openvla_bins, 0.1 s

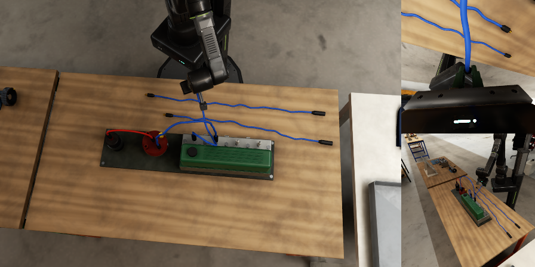R -26 -188 1407, -10 -5 99, -93 35 -7, 14. Base. Camera 1434, -4 -32 -95

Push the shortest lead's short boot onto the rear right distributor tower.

115 125 113 116 126 105 1 128 128 128
